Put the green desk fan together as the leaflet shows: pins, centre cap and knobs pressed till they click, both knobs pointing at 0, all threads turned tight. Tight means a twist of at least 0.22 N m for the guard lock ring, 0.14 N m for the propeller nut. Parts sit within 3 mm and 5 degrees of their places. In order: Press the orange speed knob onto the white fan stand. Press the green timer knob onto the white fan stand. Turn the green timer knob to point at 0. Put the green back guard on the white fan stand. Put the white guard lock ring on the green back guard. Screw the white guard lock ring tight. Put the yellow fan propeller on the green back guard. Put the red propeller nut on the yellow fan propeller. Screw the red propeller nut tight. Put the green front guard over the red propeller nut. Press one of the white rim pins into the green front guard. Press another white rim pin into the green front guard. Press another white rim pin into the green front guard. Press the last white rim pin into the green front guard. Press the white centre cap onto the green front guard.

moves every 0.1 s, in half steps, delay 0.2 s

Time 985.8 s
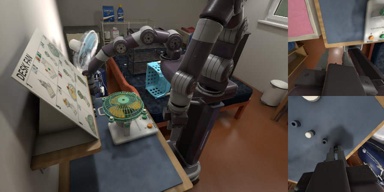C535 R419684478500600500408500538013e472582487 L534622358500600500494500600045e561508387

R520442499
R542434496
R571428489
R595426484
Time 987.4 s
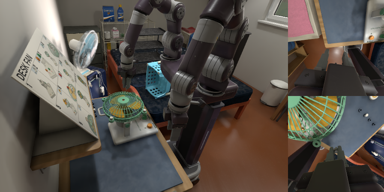C535 R484633454499600500408499538013e513517475 L534622358500600500494500600045e561508387

R526494461
R513508477
R506508490
hold
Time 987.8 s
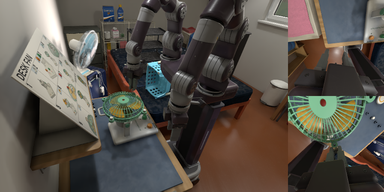C535 R492629444500600500408500538013e520514472 L534622358500600500494500600045e561508387

hold
R502498502
hold
hold
hold
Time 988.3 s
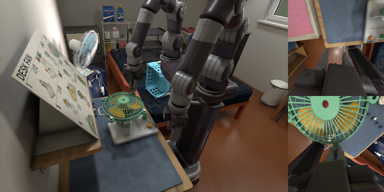C535 R492630443500600500408500538013e520514470 L534622358500600500494500600045e561508387

hold
R502500502
R502504500
R500508500
R500510500
R502510502
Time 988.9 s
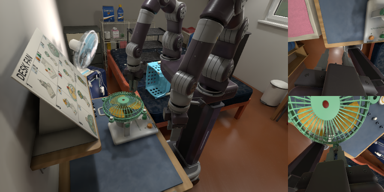C535 R492631443500600500408500538013e520515470 L534622358500600500494500600045e561508387

R502508502
R502508502
R500510500
R500512500
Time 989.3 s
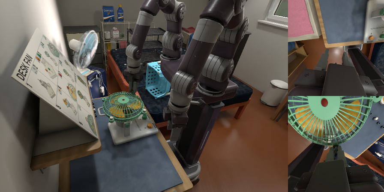C535 R492633443500600500408500538013e518516469 L534622358500600500494500600045e561508387

R500514500
R500514500
R500516500
R500516500
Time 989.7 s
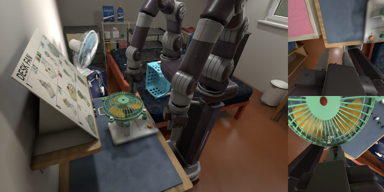C535 R492635443500600500408500538013e518517468 L534622358500600500494500600045e561508387

R500500500
R500498500
hold
hold
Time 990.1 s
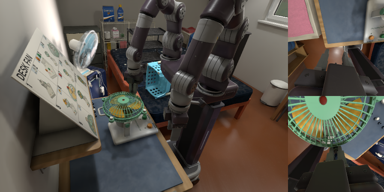C535 R492635443500600500408500538013e517518468 L534622358500600500494500600045e561508387

hold
hold
R500498500500500500516
hold
hold
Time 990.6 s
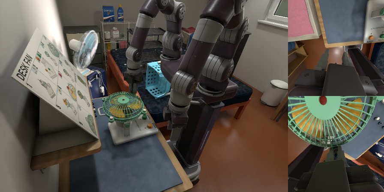C535 R492635443500600500408500538013e517518468 L534622358500600500494500600045e561508387

hold
hold
hold
hold
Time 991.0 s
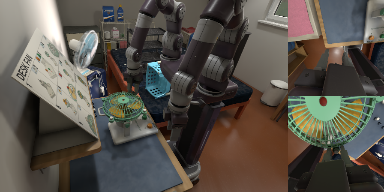C535 R492635443500600500408500538029e517518468 L534622358500600500494500600045e561508387

hold
hold
R502500504
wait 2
R502496502
R500482502
R494466504500502502500
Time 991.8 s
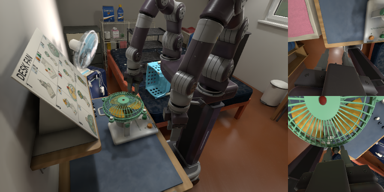C535 R492636443500600500408500538029e517518468 L534622358500600500494500600045e561508387

R472460509498508502500
R445464514494516502500
R411478520490528506500
R387496527488540509500
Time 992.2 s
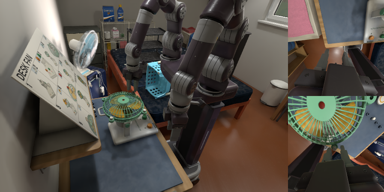C535 R490630444499600499409500541029e519515471 L534622358500600500494500600045e561508387

R377520527487548511500
R379542527487552513500
R385560527487554517500
R393574527489556520500
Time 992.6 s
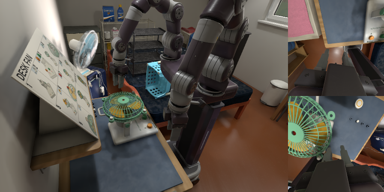C535 R467629448493599491423500564029e509517476 L534622358500600500494500600045e561508387

R403586526489556522500
R413594522491554522500
R427600519493546520500
R439598515495538516500
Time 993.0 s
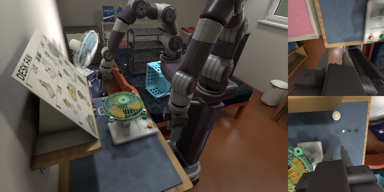C535 R441647454476596489460500591029e491537476 L534622358500600500494500600045e561508387

R457586514497528512500
R473572511500518510500
R488552505
R496534502500502504500
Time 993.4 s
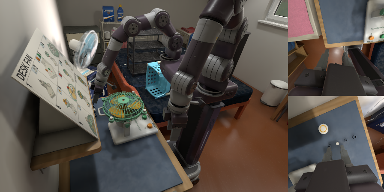C535 R429666457466594494482500598029e487554475 L534622358500600500494500600045e561508387

R500518500
hold
hold
hold
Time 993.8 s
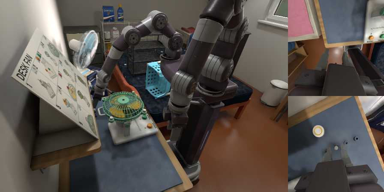C535 R427674458463593496486499599029e488564475 L534622358500600500494500600045e561508387

hold
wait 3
R494516500
R488534499498502500500
R490538500
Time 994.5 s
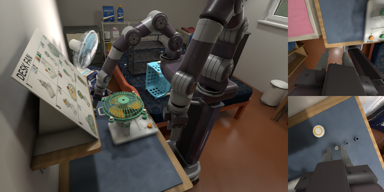C535 R427674458463593495486499599029e488564475 L534622358500600500494500600045e561508387

R496532500
R500518502
hold
hold
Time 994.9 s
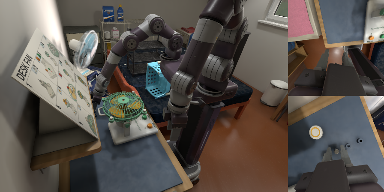C535 R425683457463593495487500599029e485572475 L534622358500600500494500600045e561508387

R502498500500500502470
hold
hold
hold
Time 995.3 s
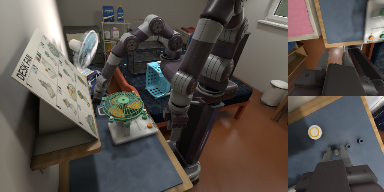C535 R425683457463593495487500599014e486573475 L534622358500600500494500600045e561508387

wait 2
R502480502
R504460502
R512446503500504500500
R524438501500508498500
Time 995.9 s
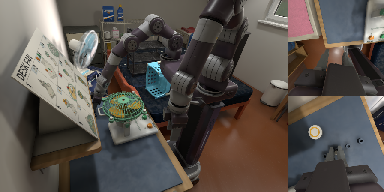C535 R425681457462592495487500599013e486572475 L534622358500600500494500600045e561508387

R538416494500516498500
R547396484500524500500
R551388472502530500500
R554390460502534498500
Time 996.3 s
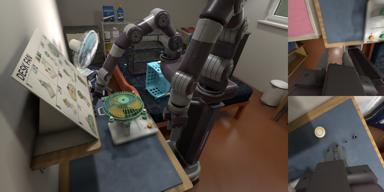C535 R430667457462592497493500600013e492559475 L534622358500600500494500600045e561508387

R550394446500536496500
R549402436500534496500
R547416428500530498500
R543428426500526498500
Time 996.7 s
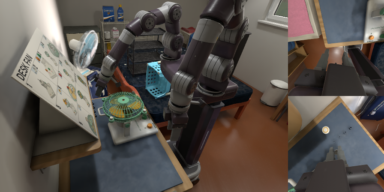C535 R440643448462592506517501599013e506543472 L534622358500600500494500600045e561508387

R537450432500518498500
R531472443500512500500
R520496463500506500500
R509510482
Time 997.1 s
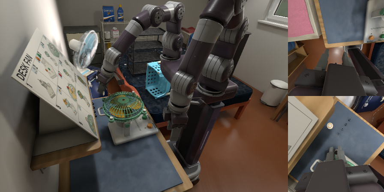C535 R450628433465593513535500594013e513536465 L534622358500600500494500600045e561508387

R504512496
R502502500
hold
hold
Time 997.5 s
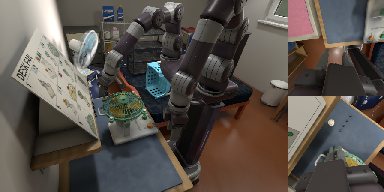C535 R452629427465593514538500593013e513538462 L534622358500600500494500600045e561508387

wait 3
R500500504
R500504508
R500508508
R502510504
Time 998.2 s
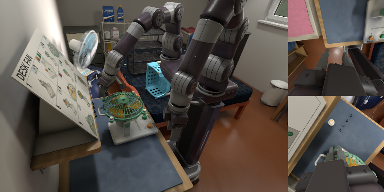C535 R452629427465593514538500593013e513538462 L534622358500600500494500600045e561508387

R502510502
R502510502
R502510502
R500512502
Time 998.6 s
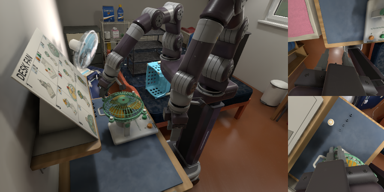C535 R452631428465593514538500593013e513539462 L534622358500600500494500600045e561508387

R500514502
R500512502
R500516504
R500518504
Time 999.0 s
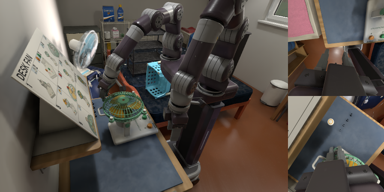C535 R452633428465593514538500593013e512540461 L534622358500600500494500600045e561508387

R500518502
hold
hold
R500500502
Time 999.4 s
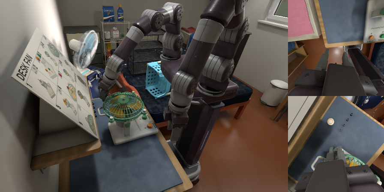C535 R452634428465592514538500593013e512541461 L534622358500600500494500600045e561508387

hold
hold
hold
hold
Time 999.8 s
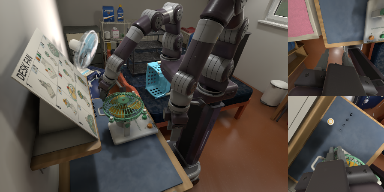C535 R452634428465593514538500593013e512541461 L534622358500600500494500600045e561508387

hold
R500500502500500500516
hold
hold
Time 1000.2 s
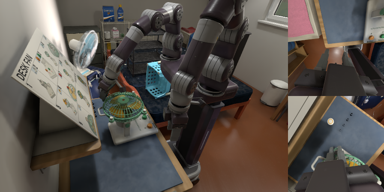C535 R452634428465593514538500593013e512541461 L534622358500600500494500600045e561508387

hold
hold
hold
hold
hold
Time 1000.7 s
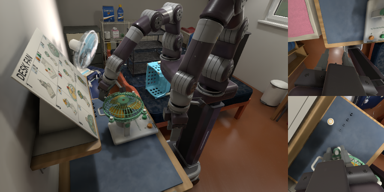C535 R452634428465593514538500593029e512541461 L534622358500600500494500600045e561508387

R502478504
R500456506500498502500
R499440514500490504500
R495434524502484506500
